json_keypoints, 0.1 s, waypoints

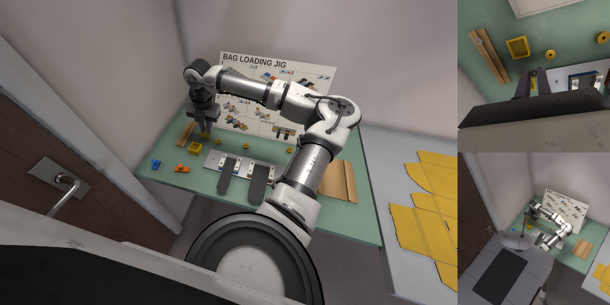R 657 231 900, 0 1 -100, 0 -100 -1, 15. Base. Camera 241 20 1375, 57 16 -81, 27 -96 0
{"arm": {"points": [657.7, 229.9, 1020.3, 657.3, 248.6, 900.5, 657.2, 213.9, 900.1]}, "base": [0.0, 0.0, 0.000]}

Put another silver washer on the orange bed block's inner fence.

{"arm": {"points": [620.4, 126.9, 1018.9, 618.9, 137.7, 899.0, 618.8, 117.7, 898.9]}, "base": [0.3, -0.4, 0.000]}
